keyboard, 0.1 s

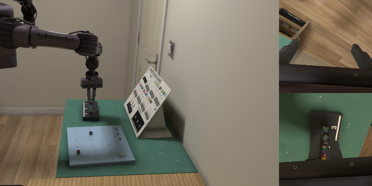R -212 647 1526, 0 100 0, -94 0 -35, 15. L -644 445 1842, 0 100 0, -61 0 79, 110. Base. Camera 764, 3 36 93, 100 -8 0

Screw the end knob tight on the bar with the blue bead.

R> z40
